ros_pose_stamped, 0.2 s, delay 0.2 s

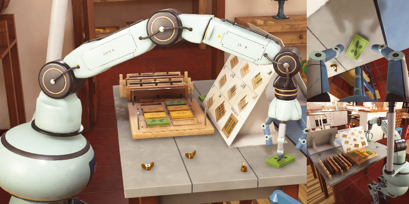R 589 -253 53, 0 0 -100, 55 -83 0, 78, tips 0 -47 147, 40 23 147, -41 24 147. Base. Camera 108 -1503 622, 9 95 -31, 99 -10 -3
pose: {position: {x: 0.5894, y: -0.2534, z: 0.0530}, orientation: {x: -0.958, y: -0.288, z: -0.002, w: 0.001}}
gripper: {position: 0.0781}
thumb: {thumb_x: 0.0000, thumb_y: -0.0468, thumb_z: 0.1469}
index: {index_x: 0.0404, index_y: 0.0232, index_z: 0.1469}
middle: {middle_x: -0.0412, middle_y: 0.0240, middle_z: 0.1472}
base: {forward: 0.0000, left: 0.0000, turn_left: 0.000}

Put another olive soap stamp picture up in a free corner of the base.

pose: {position: {x: 0.5944, y: -0.2559, z: 0.0404}, orientation: {x: -0.958, y: -0.288, z: -0.003, w: 0.001}}
gripper: {position: 0.0776}
thumb: {thumb_x: 0.0000, thumb_y: -0.0466, thumb_z: 0.1469}
index: {index_x: 0.0407, index_y: 0.0233, index_z: 0.1470}
middle: {middle_x: -0.0413, middle_y: 0.0232, middle_z: 0.1472}
